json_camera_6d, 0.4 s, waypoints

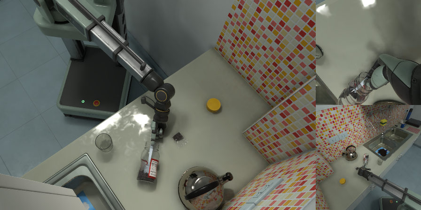R -21 166 1125, -20 96 -19, 5 20 98, 0, tips 15 39 124, 17 52 126, 6 45 64, -10 42 57. Camera 2004, 3 -36 -93
{"arm": {"position": [-0.021, 0.166, 1.125], "rotation": [-0.979, -0.184, 0.091, 0.053, 0.202, 0.978], "gripper": 0.000, "thumb": [0.015, 0.039, 0.124], "index": [0.017, 0.052, 0.126], "middle": [0.006, 0.045, 0.064], "ring": [-0.010, 0.042, 0.057]}}

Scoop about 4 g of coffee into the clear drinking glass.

{"arm": {"position": [-0.022, 0.168, 1.121], "rotation": [-0.980, -0.176, 0.094, 0.032, 0.327, 0.944], "gripper": 0.000, "thumb": [0.017, 0.047, 0.122], "index": [0.018, 0.044, 0.123], "middle": [0.006, 0.045, 0.064], "ring": [-0.010, 0.041, 0.058]}}
